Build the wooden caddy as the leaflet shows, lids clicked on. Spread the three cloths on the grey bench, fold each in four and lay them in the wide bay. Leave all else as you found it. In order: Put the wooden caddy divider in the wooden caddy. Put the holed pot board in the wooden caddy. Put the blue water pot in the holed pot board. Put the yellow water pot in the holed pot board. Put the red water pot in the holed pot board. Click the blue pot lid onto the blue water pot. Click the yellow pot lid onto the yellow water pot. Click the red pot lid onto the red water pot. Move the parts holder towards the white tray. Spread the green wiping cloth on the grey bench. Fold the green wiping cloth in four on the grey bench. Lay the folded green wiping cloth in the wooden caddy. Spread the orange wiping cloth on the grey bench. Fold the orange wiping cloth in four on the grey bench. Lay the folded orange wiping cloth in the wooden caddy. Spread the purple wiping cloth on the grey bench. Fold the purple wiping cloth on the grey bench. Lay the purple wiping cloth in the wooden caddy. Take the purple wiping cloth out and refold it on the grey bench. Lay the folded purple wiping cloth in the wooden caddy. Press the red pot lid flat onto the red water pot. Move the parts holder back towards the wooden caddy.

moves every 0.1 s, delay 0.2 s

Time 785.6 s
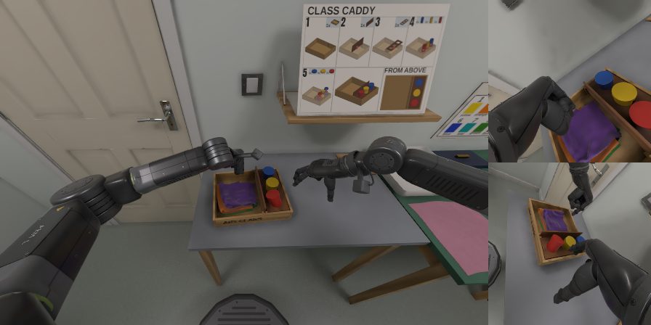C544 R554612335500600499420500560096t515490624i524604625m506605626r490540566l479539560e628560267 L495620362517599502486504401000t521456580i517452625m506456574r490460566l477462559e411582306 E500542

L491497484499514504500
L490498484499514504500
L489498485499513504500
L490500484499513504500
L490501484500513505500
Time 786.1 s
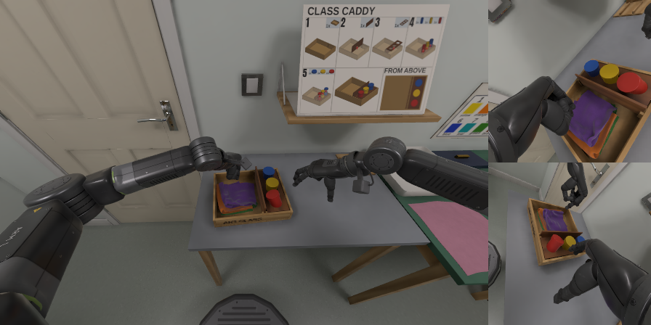C544 R554612336500600499420500560096t515490624i524604625m506605626r490540566l479539560e628560267 L490619355509600498462501408000t521456580i517452625m506456574r490460566l477462559e404578303 E500542

L489502483500513505500
L488503483499514504500
L489504482499514504500
L489505483499513504500
L491504486499510503500
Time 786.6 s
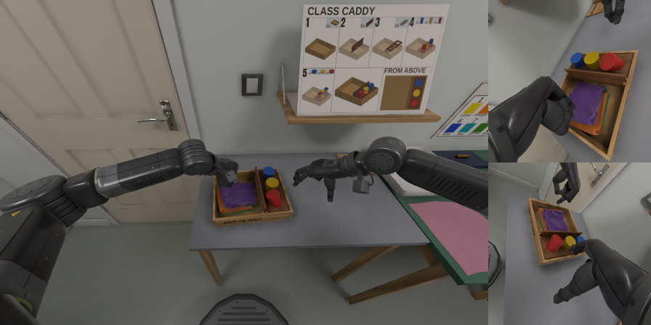C544 R554612336500600499420500560096t515490624i524604625m506605626r490540566l479539560e628560267 L485620347501600496443497418000t521456580i517452625m506456574r490460566l477462559e397576300 E500542

L493503490499507502500
L496501494
hold
L500499499500501500500
hold
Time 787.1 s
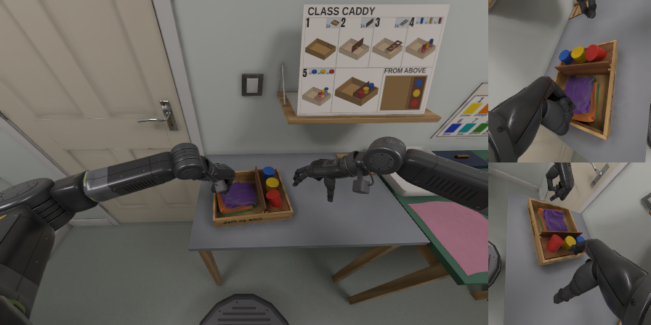C544 R554612336500600499420500560096t515490624i524604625m506605626r490540566l479539560e628560267 L481622342495600495431493428000t521456580i517452625m506456574r490460566l477462559e393575298 E500542

L499499499500500500500
hold
L499499499t500500507i499491502m500500504
Lt498508529i500473505m499498520
Lt496532542i501456502m499477542l501500500
Lt495550532i506457498m500445543
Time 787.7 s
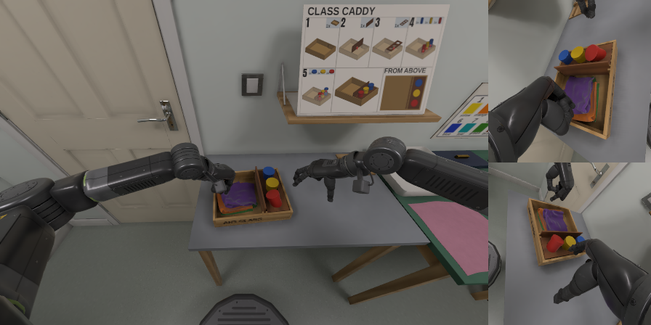C544 R554612336500600499420500560096t515490624i524604625m506605626r490540566l479539560e628560267 L481622342495600495431493428000t521456586i517447626m506457577r490460566l477462559e393575298 E500542

Lt497543513i505475497m501448526l501499500
Li505486497m501467507
Lt500511498i503493498m501485500
Lm500492500
hold
